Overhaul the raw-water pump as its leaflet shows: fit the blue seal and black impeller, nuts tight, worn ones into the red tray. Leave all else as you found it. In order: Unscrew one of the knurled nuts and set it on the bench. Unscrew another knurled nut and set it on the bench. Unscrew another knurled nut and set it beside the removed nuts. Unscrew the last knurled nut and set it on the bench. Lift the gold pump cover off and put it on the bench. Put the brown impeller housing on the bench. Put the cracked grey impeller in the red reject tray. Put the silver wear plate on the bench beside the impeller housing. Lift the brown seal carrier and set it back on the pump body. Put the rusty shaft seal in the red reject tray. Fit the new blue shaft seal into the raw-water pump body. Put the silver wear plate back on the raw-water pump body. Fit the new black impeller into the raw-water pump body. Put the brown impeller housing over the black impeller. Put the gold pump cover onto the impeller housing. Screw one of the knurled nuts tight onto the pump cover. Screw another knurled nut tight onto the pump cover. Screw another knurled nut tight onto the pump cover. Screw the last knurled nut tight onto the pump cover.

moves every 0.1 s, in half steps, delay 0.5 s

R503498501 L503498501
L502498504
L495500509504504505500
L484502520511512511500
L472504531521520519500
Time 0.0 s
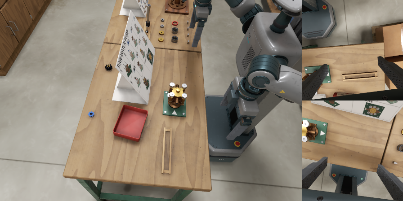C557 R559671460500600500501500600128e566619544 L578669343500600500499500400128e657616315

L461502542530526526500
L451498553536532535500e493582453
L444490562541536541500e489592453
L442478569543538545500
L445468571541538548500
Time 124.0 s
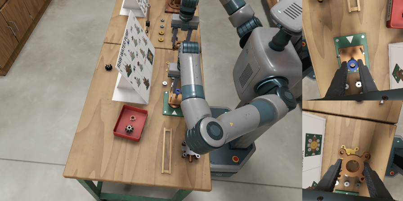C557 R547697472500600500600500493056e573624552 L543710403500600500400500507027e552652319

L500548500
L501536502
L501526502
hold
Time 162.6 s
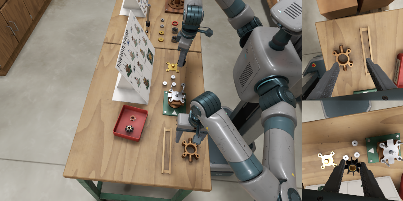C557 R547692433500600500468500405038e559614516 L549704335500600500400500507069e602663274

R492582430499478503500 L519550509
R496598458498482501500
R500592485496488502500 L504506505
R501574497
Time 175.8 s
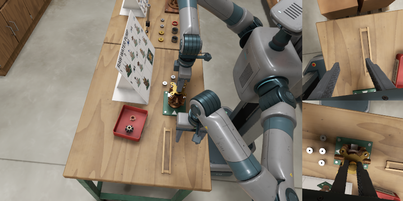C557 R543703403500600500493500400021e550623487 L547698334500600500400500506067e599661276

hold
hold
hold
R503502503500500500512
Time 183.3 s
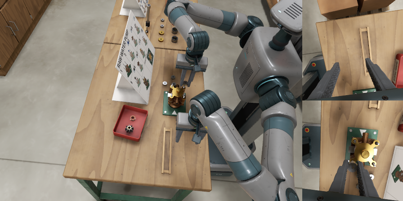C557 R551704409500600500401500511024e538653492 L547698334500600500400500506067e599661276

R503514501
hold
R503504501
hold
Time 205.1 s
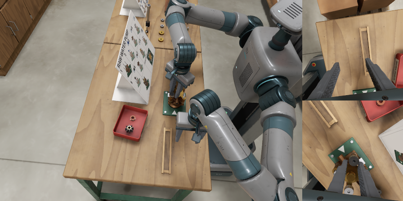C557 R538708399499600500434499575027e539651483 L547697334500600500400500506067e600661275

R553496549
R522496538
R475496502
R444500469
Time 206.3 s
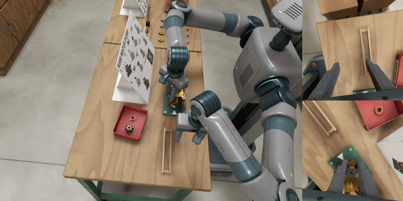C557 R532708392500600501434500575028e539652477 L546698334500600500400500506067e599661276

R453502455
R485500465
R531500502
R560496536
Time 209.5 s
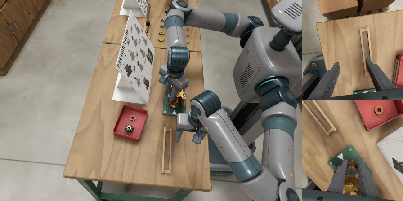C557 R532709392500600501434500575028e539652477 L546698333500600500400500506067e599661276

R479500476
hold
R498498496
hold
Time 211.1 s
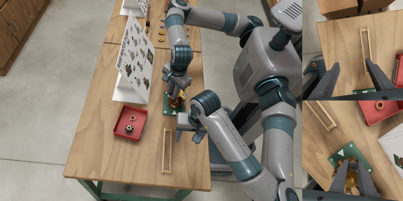C557 R535708396500600500439500579024e539652480 L546698334500600500400500506067e599661276

R503498501500624500500
R503498501498578501500
hold
hold
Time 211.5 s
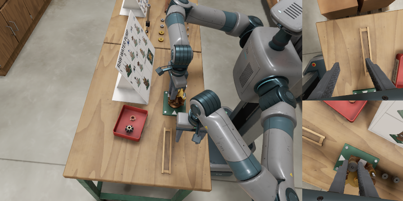C557 R535708396500600500497500600025e540647480 L547698334500600500400500506067e599661276

hold
hold
R501498502500540500500
R501498502500576500500e507480497
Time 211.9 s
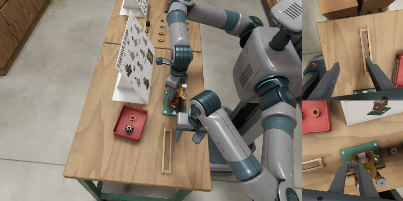C557 R535708396500600500548500588024e541644481 L547698334500600500400500506067e599661276

R503498501500602500500
R503498501500604500500
R503498501498578501500
hold
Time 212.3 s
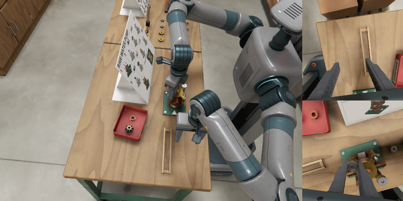C557 R535708396500600500553500585024e541644481 L547698334500600500400500506067e599661276

hold
R502498504500506500500
hold
hold
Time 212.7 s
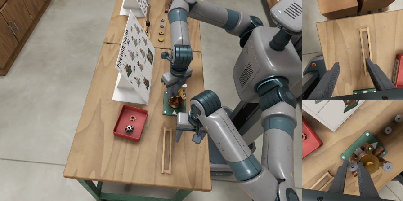C557 R535708395500600500591500542025e543640480 L547698334500600500400500506067e599661276

R502498504500502500510
R502498504500502500507
hold
hold
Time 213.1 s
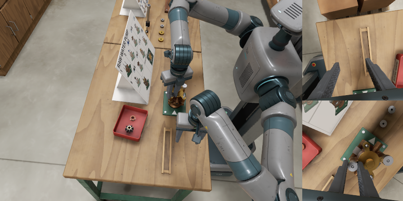C557 R535708395500600500592500538024e543639481 L547698334500600500400500506067e599661276

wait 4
R503484501500494500500
R503460501500486500500
R506436515500474500500
R509424537500464500503
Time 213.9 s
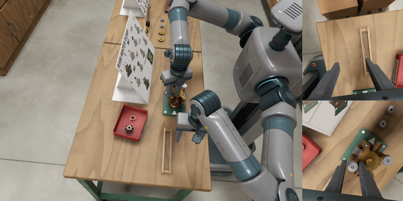C557 R535708396500600500593500538031e543639481 L546698334500600500400500506067e599661276

R514430570500456500500
R518450601500454500500e504484594
R521478623500452500500
R522502632500452500500
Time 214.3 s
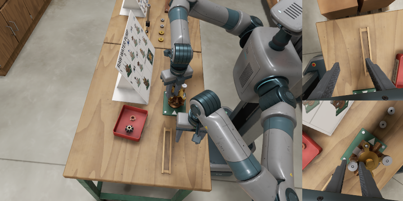C557 R535704396500600500590500544031e544637481 L546698334500600500400500506067e599661276

R523528629502452499500
R523550623502452499500
R521572613502452499500
R519588603502452499500e499572598
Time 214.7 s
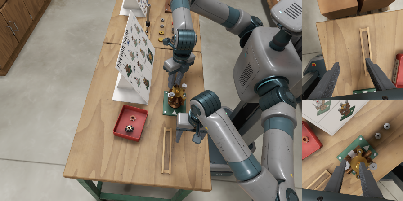C557 R537695407500600500578501563034e544634495 L547698334500600500400500506067e599661276

R517602588501452497500e500578584
R516610576501452497500e500584574
R514608559502456499500e499580555
R511598541502462499500e496574538
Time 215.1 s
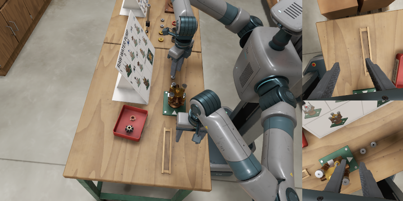C557 R540700428499600499558501582034e544641516 L547698334500600500400500506067e599661275

R508572525500472500500e498552520
R505542513
hold
hold
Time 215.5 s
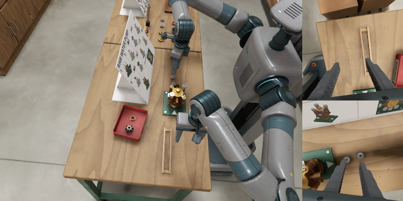C557 R542719444500600500530500595034e544655529 L547698334500600500400500506067e599661275

hold
hold
R498510501
R498522501
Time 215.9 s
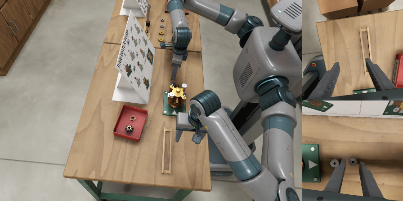C557 R543729447500600500518500598034e544661532 L546698334500600500400500506067e599661275

R498534501
R501536502
R503530501
R503518501
R503510501
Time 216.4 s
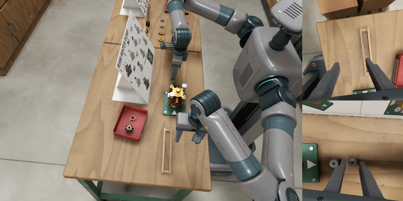C557 R543730447500600500518500598034e544662532 L547698334500600500400500506067e599661275

hold
hold
hold
R501498502500500500466
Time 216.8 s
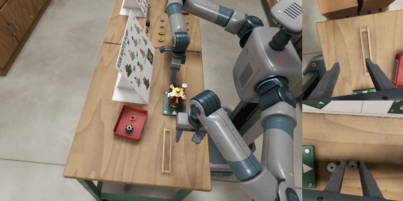C557 R543735446500600500518500598034e543666532 L546698334500600500400500506067e599661275

hold
hold
hold
hold
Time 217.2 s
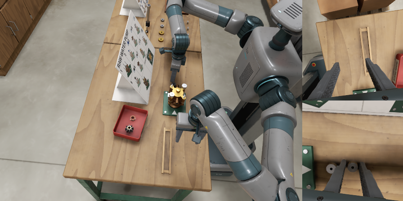C557 R543736446500600500518500598034e543666531 L547698334500600500400500506067e599661275

hold
R503472501501488502500
R502442499501476502500
R499408487500462500500
R497388471500452500500
R493380451500446500500e494434444
R490382435500444500500e492432428
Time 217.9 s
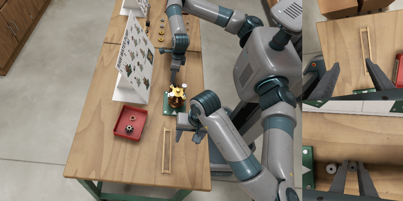C557 R543736446500600500517500599024e543666531 L546698334500600500400500506067e599661275

R488386425500444500500
R487392417500444500500
R485404407500444500500
R483424397500444500500
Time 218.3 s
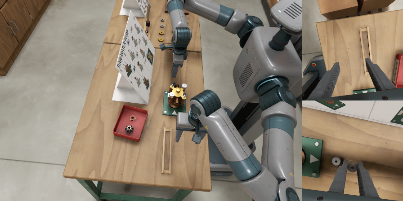C557 R542719442500600500492500600024e543657527 L547698334500600500400500506067e599661275

R483462397500444500500
R484500405498444501500
R489532433499452503500
R494546464499464503500
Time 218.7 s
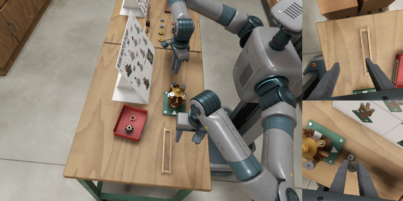C557 R540703431500600500464500593024e541647512 L547698334500600500400500506067e599661275

R499536487
R501518497498490501500
hold
R503500501
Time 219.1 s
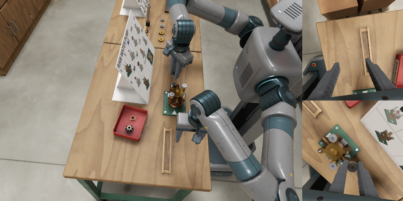C557 R537697414501600501436500577024e539647495 L547698334500600500400500506067e599661276

hold
hold
R502502504
R502506504
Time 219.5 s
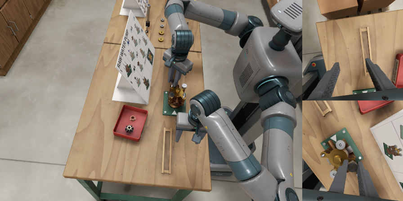C557 R536703410500600500427500568024e538651494 L546698334500600500400500506067e599661276

R502510504
R501514502
R503514501
R503516501e498508501
R503514503e499506503
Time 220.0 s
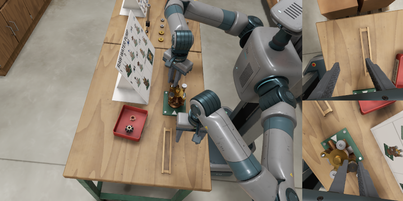C557 R536703410500600500427500568024e538651494 L547698334500600500400500506067e599661276

R503514503
hold
R503504501
hold
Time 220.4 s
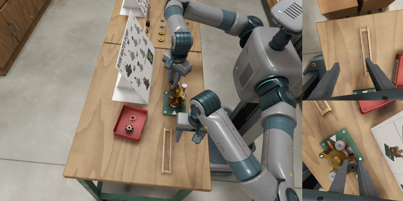C557 R536706410500600500427500568024e538653494 L546698334500600500400500506067e599661276

hold
R503504501500546500500
R501504502500594500500
R501504502500630500500
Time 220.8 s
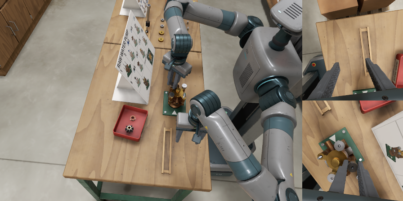C557 R536708411500600500427500568024e538653495 L547698334500600500400500506067e599661276

R503504501500642500500e508470503
R503504501500644500500
R503504501500646500500
R503504501500646500500
R503504501500638500510e511468500
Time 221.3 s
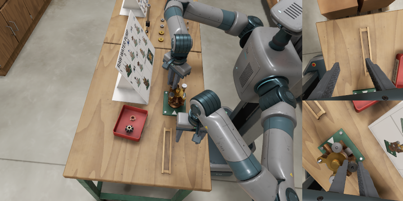C557 R536708411500600500450500587024e538651495 L547698334500600500400500506067e599661276

R503504501500600500503
R504502498
R510496483
R517496469
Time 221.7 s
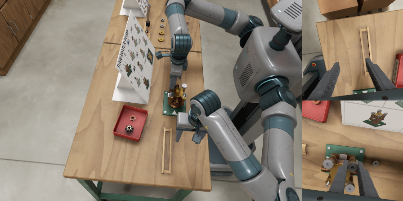C557 R536708411500600500540500592024e540645495 L547698334500600500400500506067e599661276

R525498477
R523498497
R497498534
R467498561498500501500
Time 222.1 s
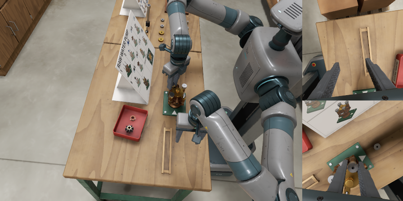C557 R536708410500600500575499566027e541642495 L546698334500600500400500506067e599661275

R454498551
R464496522
R502496473
R535498442
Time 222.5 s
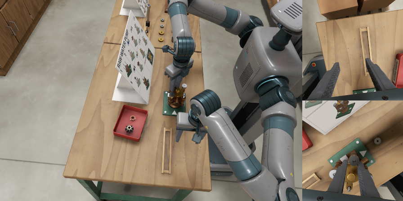C557 R539708408500600500575500566028e541641493 L547698333500600500400500506067e599661275

R551498451
R540498481
R502498530e502496532
R467498561
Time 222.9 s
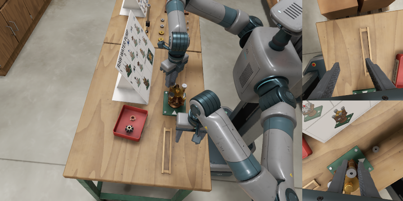C557 R533708413500600500575500566028e541643498 L546697334500600500400500506067e599661276

R454498551
R465498521
R502498473
R536498442
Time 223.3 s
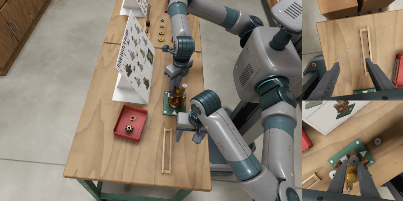C557 R539708407500600500575500566027e541642494 L547698333500600500400500506067e599661275

R551500451
R540498481
R502498530
R467498561
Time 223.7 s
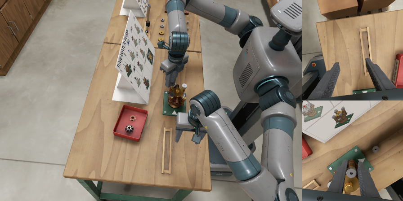C557 R533708414500600499575500566027e541642498 L546697334500600500400500506067e599661276

R454498551
R465498521
R502498473
R536498442
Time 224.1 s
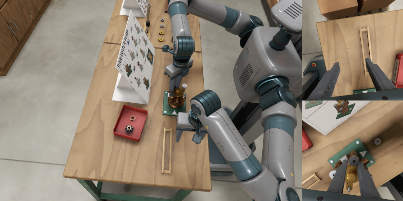C557 R539708407500600500575500566027e541641494 L547698333500600500400500506067e599661275

R551498451e504486453
R540498481
R502498530
R467498561
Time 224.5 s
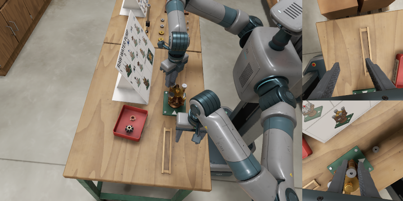C557 R533708413500600500575500566028e541643498 L546697334500600500400500506067e599661276

R452498552
R465498521
R504498472
R536498442
